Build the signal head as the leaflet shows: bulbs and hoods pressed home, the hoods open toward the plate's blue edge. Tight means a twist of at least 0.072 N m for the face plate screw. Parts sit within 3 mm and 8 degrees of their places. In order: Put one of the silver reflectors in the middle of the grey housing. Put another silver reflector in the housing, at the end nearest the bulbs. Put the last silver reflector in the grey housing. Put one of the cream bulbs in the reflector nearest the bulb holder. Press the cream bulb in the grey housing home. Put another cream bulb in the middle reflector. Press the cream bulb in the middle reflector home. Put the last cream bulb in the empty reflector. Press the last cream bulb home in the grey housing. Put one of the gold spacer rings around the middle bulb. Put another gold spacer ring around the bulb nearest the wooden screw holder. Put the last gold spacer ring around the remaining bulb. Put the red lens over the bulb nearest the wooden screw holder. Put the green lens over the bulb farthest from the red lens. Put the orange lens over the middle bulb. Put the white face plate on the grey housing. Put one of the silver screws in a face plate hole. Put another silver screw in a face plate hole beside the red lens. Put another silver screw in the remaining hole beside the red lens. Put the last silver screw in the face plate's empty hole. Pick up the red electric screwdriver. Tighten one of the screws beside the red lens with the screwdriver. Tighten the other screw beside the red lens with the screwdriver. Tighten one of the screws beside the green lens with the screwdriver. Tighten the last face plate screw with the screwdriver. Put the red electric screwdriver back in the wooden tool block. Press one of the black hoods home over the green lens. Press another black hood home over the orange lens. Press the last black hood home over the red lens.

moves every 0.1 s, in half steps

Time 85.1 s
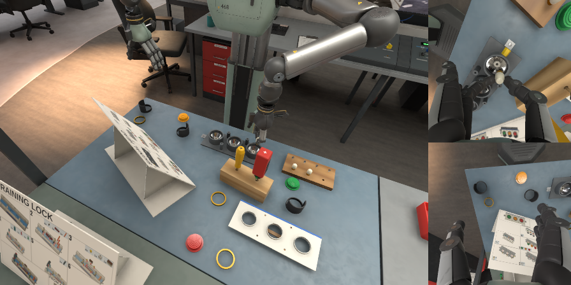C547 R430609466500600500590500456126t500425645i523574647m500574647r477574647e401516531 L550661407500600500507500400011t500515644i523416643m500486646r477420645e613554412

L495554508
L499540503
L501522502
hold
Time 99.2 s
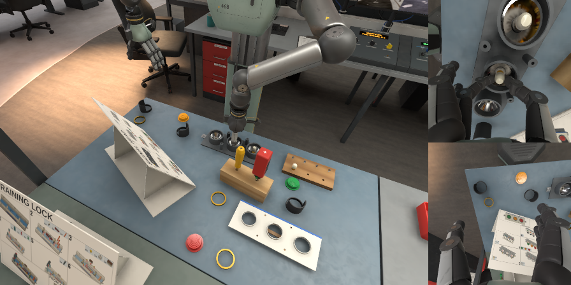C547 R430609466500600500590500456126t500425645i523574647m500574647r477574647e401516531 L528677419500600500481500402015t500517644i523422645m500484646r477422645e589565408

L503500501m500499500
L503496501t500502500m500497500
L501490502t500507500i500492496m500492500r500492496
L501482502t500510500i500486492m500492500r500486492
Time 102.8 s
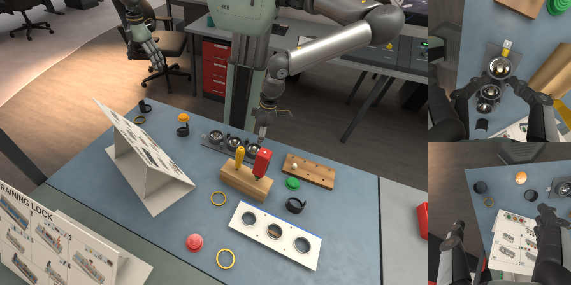C547 R430609466500600500590500456126t500425645i523574647m500574647r477574647e401516531 L555659407499600499481499402032t500526645i523398629m500476646r477398629e617552413

L601492438502500499500
L601496438502500499500
L600500441502500499500
L594506443
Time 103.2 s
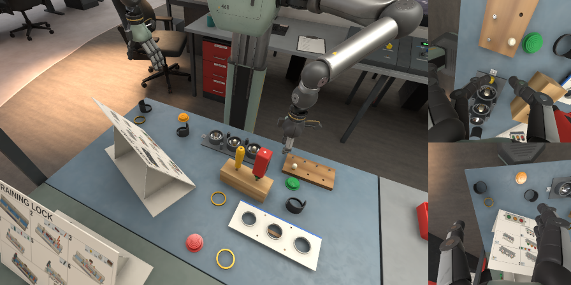C547 R430609466500600500590500456126t500425645i523574647m500574647r477574647e401516531 L577658394499600501481501402032t500526645i523398629m500476646r477398629e633551421

L580518451
L558530465
L535536480
L515538493
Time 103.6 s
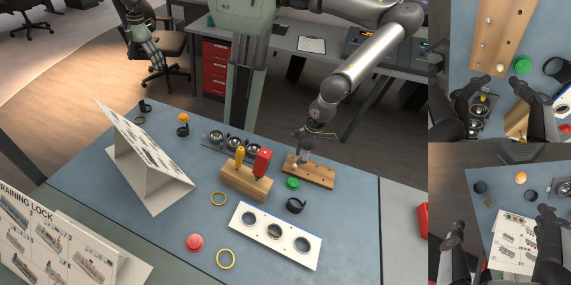C547 R430609466500600500590500456126t500425645i523574647m500574647r477574647e401516531 L588664386500600501481501402032t500526645i523398629m500476646r477398629e637553424

L501530502e486506490
hold
L499500503
L499498503500500500500
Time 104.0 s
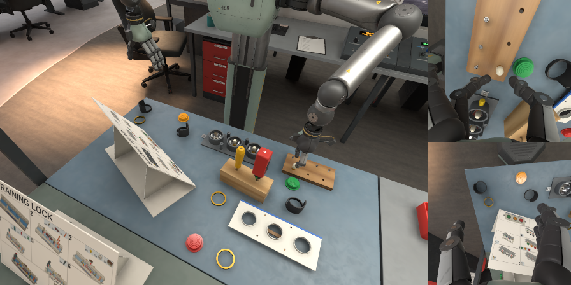C547 R430609466500600500590500456126t500425645i523574647m500574647r477574647e402516531 L588668386500600501481501402032t500526645i523398629m500476646r477398629e636554423

hold
hold
hold
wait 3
L501514502
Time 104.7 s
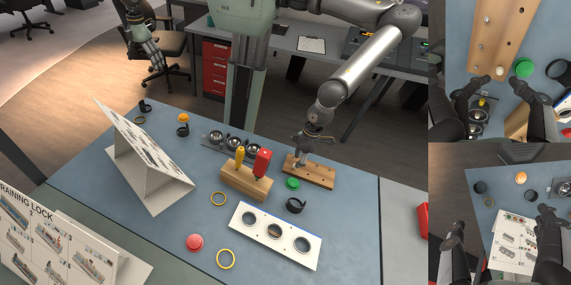C547 R430609466500600500590500456126t500425645i523574647m500574647r477574647e402516531 L588668386500600501481501402032t500526645i523398629m500476646r477398629e636554423

L499528503
L499534503
L501528502
L499516503
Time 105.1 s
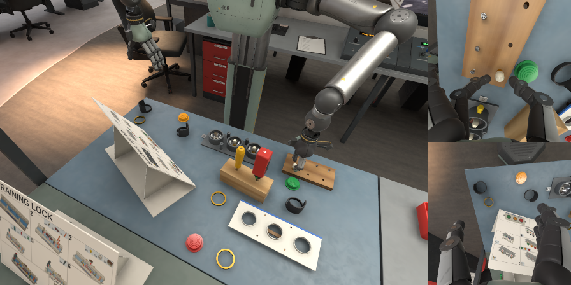C547 R430609466500600500590500456126t500425645i523574647m500574647r477574647e402516531 L588675386500600501481501402032t500526645i523398629m500476646r477398629e634557422

L499504503
hold
hold
Lt500499500m500501500
L498500501t500495500m500504500
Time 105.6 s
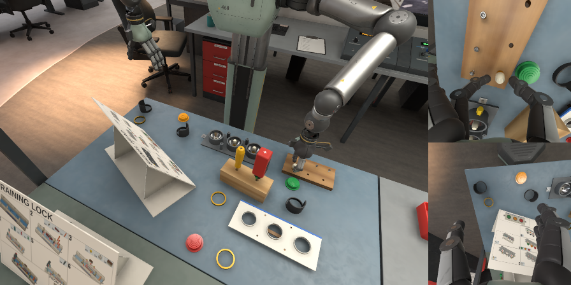C547 R430609466500600500590500456126t500425645i523574647m500574647r477574647e402516531 L588676386500600501481501402032t500526645i523398629m500476646r477398629e634557422

hold
Lt500495500m500504500
Lt500495500m500504500
Lt500495500m500504500
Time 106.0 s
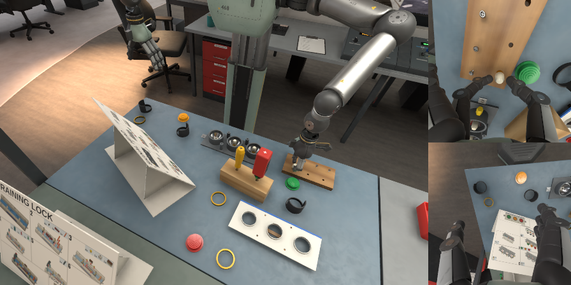C547 R430609466500600500590500456126t500425645i523574647m500574647r477574647e402516531 L588676386500600501481501402022t500521645i523398629m500481646r477398629e633557421

Lt500495500m500504500
L501498502t500495500m500504500
Lt500495500m500504500
L501496502t500497499m500505498
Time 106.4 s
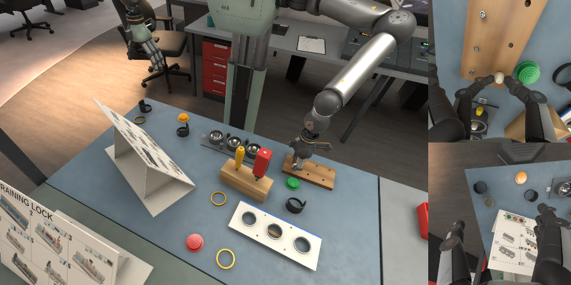C547 R430609466500600500590500456126t500425645i523574647m500574647r477574647e402516531 L588676386500600501481501402015t500516645i523398629m500484647r477398629e633557421

L501486502t500490495i500502502m500517492r500504504
L499474503t500483491i500504504m500528485r500506505
L491462508t500481490i500506505m500529484r500506505
L478458514t500481491i500506505m500529485r500506505
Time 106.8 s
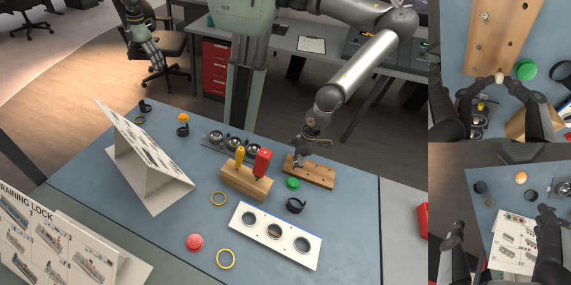C547 R430609466500600500590500456126t500425645i523574647m500574647r477574647e402516531 L587671387500600501481501402011t500514644i523401632m500485645r477403634e635555422

L454460525i500506505r500506505
L429466538i500507505r500507505
L411474550i500507505r500506504e452490469
L398478555i500507504
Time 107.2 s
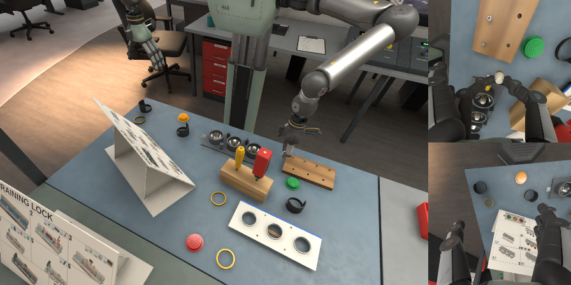C547 R430609466500600500590500456126t500425645i523574647m500574647r477574647e402516531 L573664394500600501481501402011t500514644i523409638m500485645r477410639e630553419

L393480559i500507504r500505503
L391482560i500507504r500505503
L393486559i500507504r500505503
L394486558i500507504r500504502e404498468
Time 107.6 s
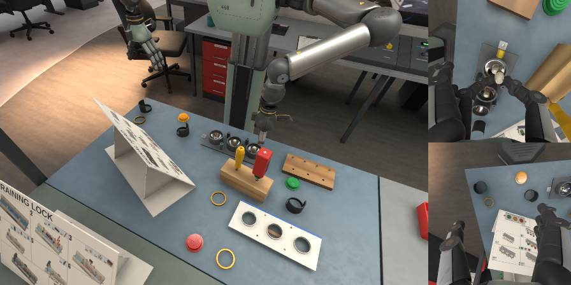C547 R430609466500600500590500456126t500425645i523574647m500574647r477574647e402516531 L549661407500600501481501402011t500514644i523417642m500485645r477415642e613554412

L393486559501500502500
L393488559
L396494557r500503501
L397500558
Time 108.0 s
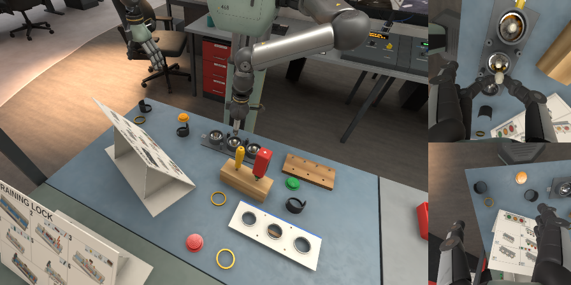C547 R430609466500600500590500456126t500425645i523574647m500574647r477574647e402516531 L528659417500600501481501402011t500514644i523421645m500485645r477417643e590555407

L409510551
L427520542r500503501e413518508
L455536526
L478548514501500502500
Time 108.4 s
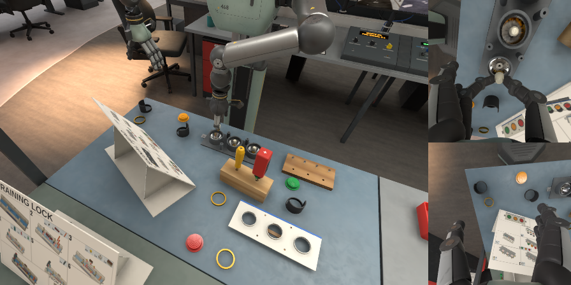C547 R429609467500600500590500456126t500425645i523574647m500574647r477574647e402516531 L509663428500600501481501402011t500514644i523421645m500485645r477422645e572559409

L496548505
L503538501
L504522502
L502506503
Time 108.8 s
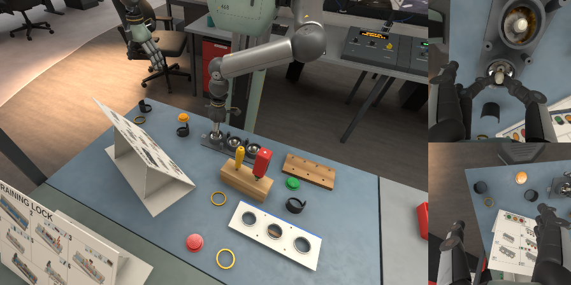C547 R430609466500600500590500456126t500425645i523574647m500574647r477574647e401516531 L508672428500600502481501402011t500514644i523421645m500485645r477422645e570565410

hold
hold
hold
hold
L504498500
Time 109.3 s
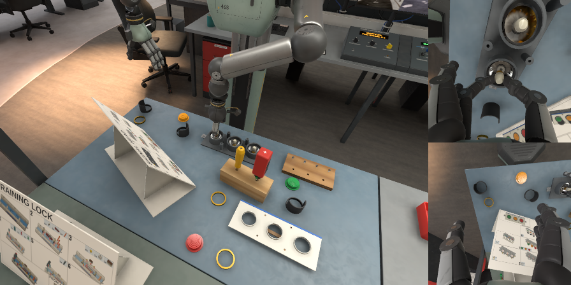C547 R430609467500600500590500456126t500425645i523574647m500574647r477574647e401516531 L508672429500600501481501402011t500514644i523421645m500485645r477422645e570565410

hold
hold
hold
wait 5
L500508500
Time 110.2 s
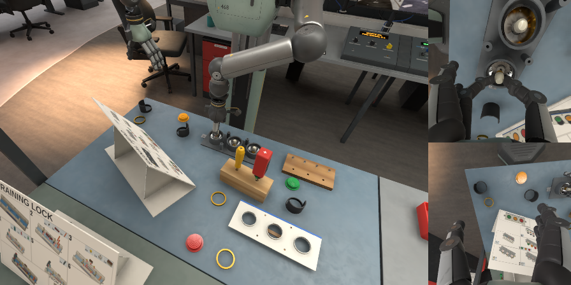C547 R430609467500600500590500456126t500425645i523574647m500574647r477574647e401516531 L508672428500600501481501402011t500514644i523421645m500485645r477422645e570565410

L499516498
L499520498
L500518500
hold
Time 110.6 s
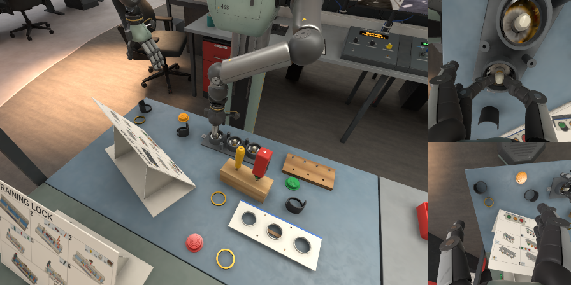C547 R430609467500600500590500456126t500425645i523574647m500574647r477574647e401516531 L507676428500600501481501402011t500514644i523421645m500485645r477422645e569567410

L504502502
hold
hold
Lt500486494m500523490
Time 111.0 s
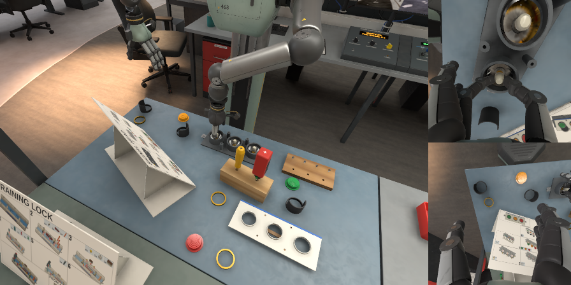C547 R430609467500600500590500456126t500425645i523574647m500574647r477574647e401516531 L507676428499600501481501402011t500514644i523421645m500485645r477422645e569567410

L503502501t500495498m500508497
Lt500501500m500500501
Lm500499500
Lt500501500
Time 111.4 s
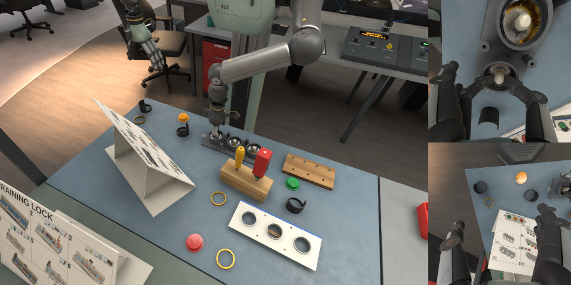C547 R430609467500600500590500456126t500425645i523574647m500574647r477574647e401516531 L507677428500600501481501402015t500516644i523421645m500483646r477422645e569567411

L503500501t500501500m500500499
L503494501t500503500m500498500
L503490501t500508500i500492496m500493500r500492496
L501484502t500509500i500486492m500492500r500486492
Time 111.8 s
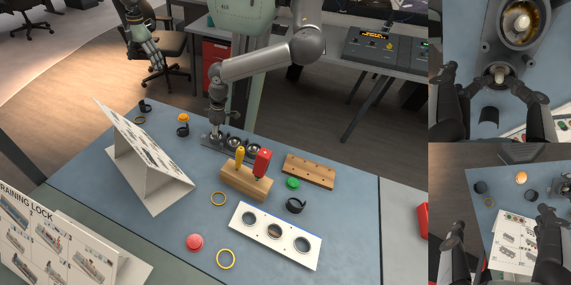C547 R430609467500600500590500456126t500425645i523574647m500574647r477574647e401516531 L508675428500600501481501402023t500520644i523418644m500480646r477419643e569567410

L501478502t500507501i500483489m500495501r500486492
L503476505i500485489r500487492
L504478510i500489491r500490493
L506482517i500493494r500491494
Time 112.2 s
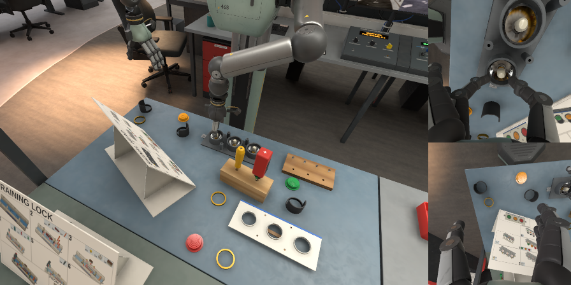C547 R430609467500600500590500456126t500425645i523574647m500574647r477574647e401516531 L508671429499600501481501402031t500525645i523402633m500476647r477405635e570565410

L508490523i500496497r500493495
L506498525i500497498
L505502523r500498498
L505506516
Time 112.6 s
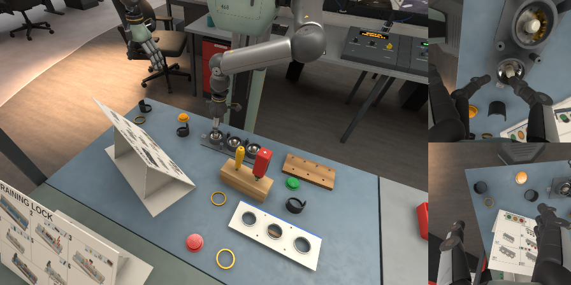C547 R430609467500600500590500456126t500425645i523574647m500574647r477574647e401516531 L509671434499600501481501402032t500526645i523397629m500476647r477399631e570565410

L504510507r500498498
L502514503
L501516502
L504522502
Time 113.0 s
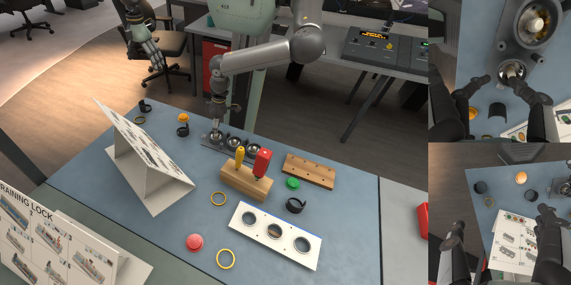C547 R430609467500600500590500456126t500425645i523574647m500574647r477574647e401516531 L508672434499600500481500402030t500525644i523397629m500476647r477399631e569566410

L505528504502500499500e489512505
L506530506
L504532507t500503502
Lt500504503
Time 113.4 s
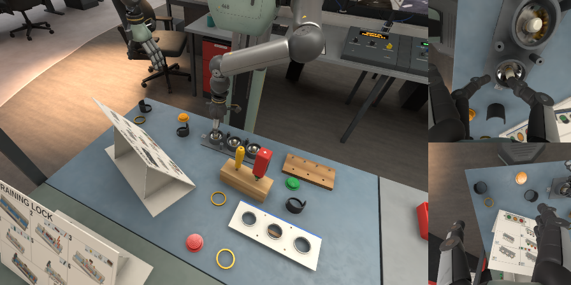C547 R430609467500600500590500456126t500425645i523574647m500574647r477574647e401516531 L508673433499600498482497402028t500522642i523397629m500476647r477399631e568566410

Lt500505504
hold
Lt500506505
L505526508t500507506
L505510508t500508506
L505488508t500508505
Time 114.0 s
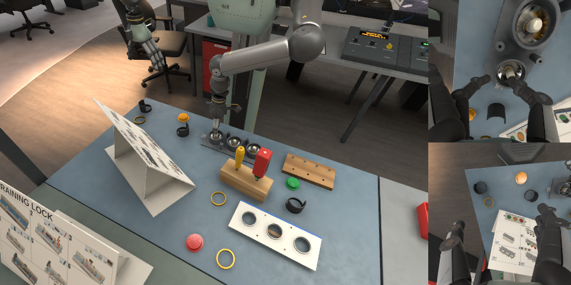C547 R430609467500600500590500456126t500425645i523574647m500574647r477574647e402516531 L508673434499600498481497402029t500523644i523397629m500476647r477399631e568566410

L505458504t500507504
L503430501t500501500
L506434501t500497498
L504452502t500496497
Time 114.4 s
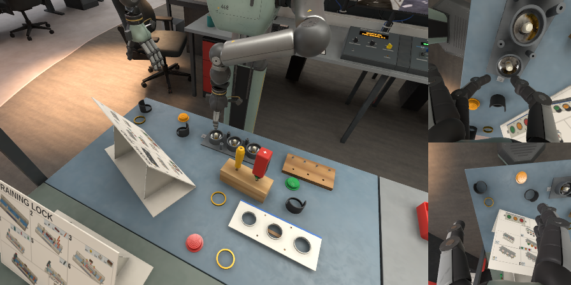C547 R430609466500600500590500456126t500425645i523574647m500574647r477574647e401516531 L509661434500600501481501402035t500529647i523397629m500476647r477399631e571559409

L503474501t500497498
hold
Lt500499499
L501500502
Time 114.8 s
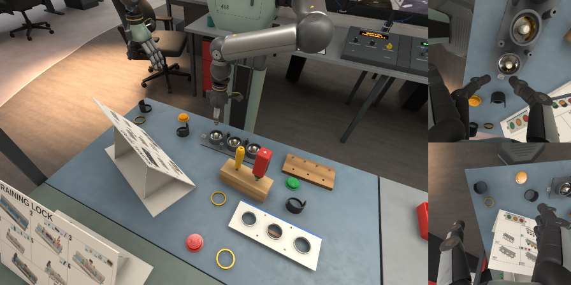C547 R430609466500600500590500456126t500425645i523574647m500574647r477574647e401516531 L509658434500600501481501402032t500526645i523397629m500476647r477399631e571557409

hold
hold
hold
hold
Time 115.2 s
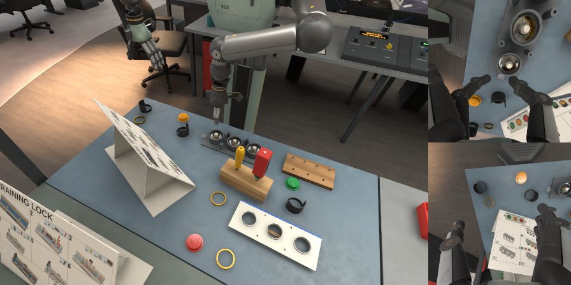C547 R430609467500600500590500456126t500425645i523574647m500574647r477574647e401516531 L509658434500600501481501402031t500526645i523397629m500476647r477399631e571557409

hold
hold
L501500502
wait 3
L516486492
L531470482e532472494
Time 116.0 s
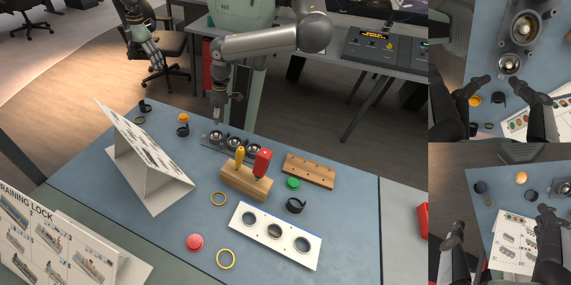C547 R430609467500600500590500456126t500425645i523574647m500574647r477574647e401516531 L509658434500600501481501402031t500526645i523397629m500476647r477399631e572557409

Re501500494 L550450471e548438493
L565436464e564428497
L575424457e587436502
L580420454e590428511
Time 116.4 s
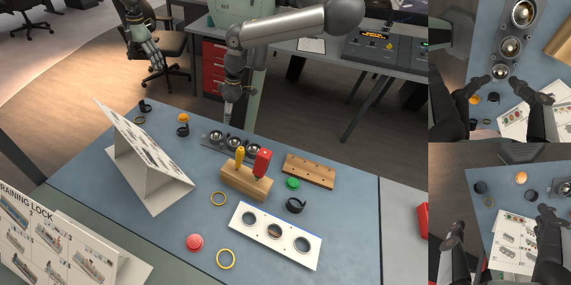C547 R430609467500600500590500456126t500425645i523574647m500574647r477574647e401516531 L522644426499600501481501402031t500526645i523397629m500476647r477399631e587543408

L582418450499500498500e594428518
L582416450e591430528
L583418452e586438535
L580418451e582448540
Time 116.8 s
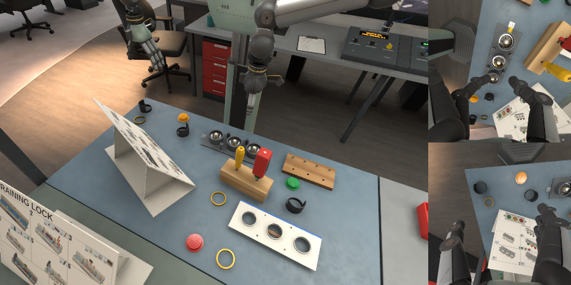C547 R430609466500600500590500456126t500425645i523574647m500574647r477574647e401516531 L540626415499600501481501402031t500526645i523397629m500476647r477399631e609527414

L572426457e566452541
L562436463e551464536
L545452474e534480523
L530468483
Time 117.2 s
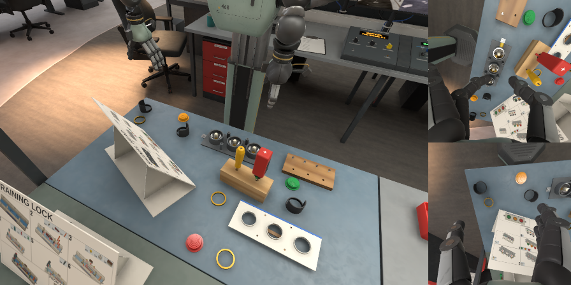C547 R430609467500600500590500456126t500425645i523574647m500574647r477574647e401516531 L552613407499600501481501402031t500526645i523397629m500476647r477399631e623520422

L516484492
hold
hold
hold
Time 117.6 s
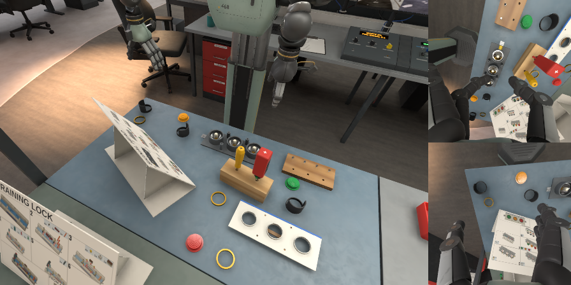C547 R430609466500600500590500456126t500425645i523574647m500574647r477574647e401516531 L555610405500600501481501402031t500526645i523397629m500476647r477399631e624519423

hold
L501498502
L499498503
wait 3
Ri500502499r500502499
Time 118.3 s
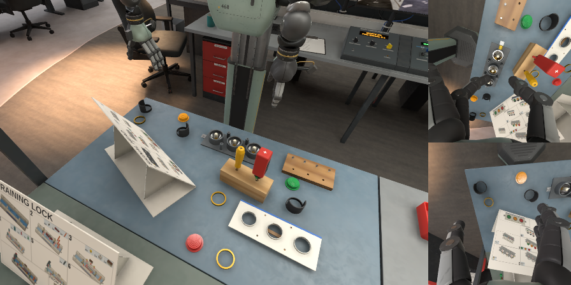C547 R430609466500600500590500456126t500425645i523574647m500574647r477574647e401516531 L555610405500600501481501402031t500526645i523397629m500476647r477399631e624519422

Ri500510496r500510496
Ri500517491r500517491
Ri500516491r500516491
Ri500516490r500516490
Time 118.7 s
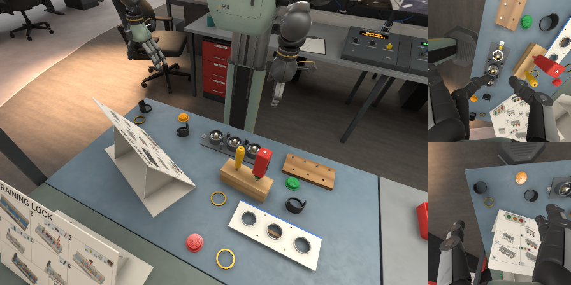C547 R430609466500600500590500456126t500425645i523587640m500574647r477587640e401516531 L555610405500600501481501402031t500526645i523397629m500476647r477399631e624519422

Ri500515489r500515489
hold
hold
hold
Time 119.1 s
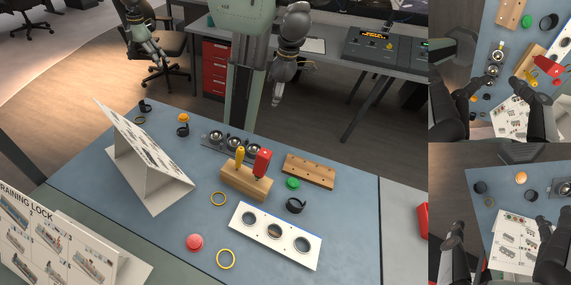C547 R430609466500600500590500456126t500424645i523601630m500574647r477601630e401516531 L555610405500600501481501402031t500526645i523397629m500476647r477399631e624519422

B503503500
B512512500
B523523500
B531531500
